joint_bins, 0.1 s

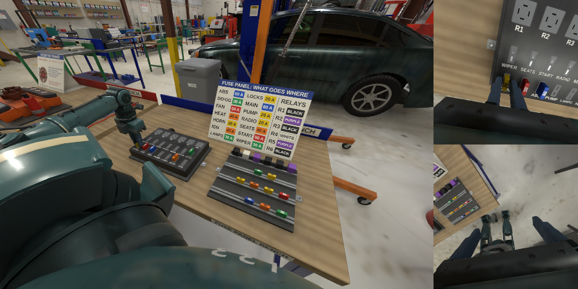R joints 153 35 -120 86 -42 105 -136, 393 -200 440, 0 0 -100, 0 -100 0, 110. L joints 118 113 -112 88 79 -93 -5, 225 660 71, -1 1 -100, 31 -95 -1, 18. Torso joints 349. Base. Head 43 40. Camera 91 58 486, 56 52 -64, 68 -73 0

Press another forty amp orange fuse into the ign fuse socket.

128 128 128 128 128 128 128 255 127 128 132 128 128 125 127 41 128 128 128 128 128 128
